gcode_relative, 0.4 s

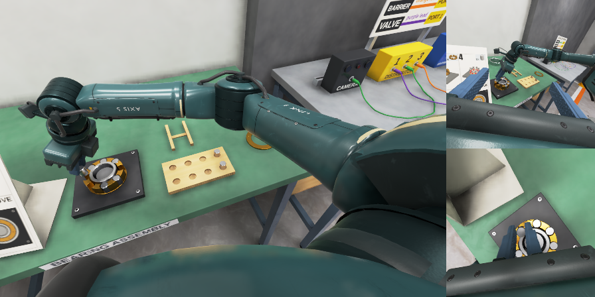R 546 97 92, 22 31 -92, 82 -57 1, 16. L 289 317 309, 56 -83 -7, -83 -56 3, 110. Base. Head -31 48. Camera 97 -41 496, 57 -35 -74, -52 -85 0

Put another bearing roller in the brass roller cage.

T1 G91 G1 X1.3 Y3.1 Z-4.0 A0.3 B-0.1 C0.3 S8.7
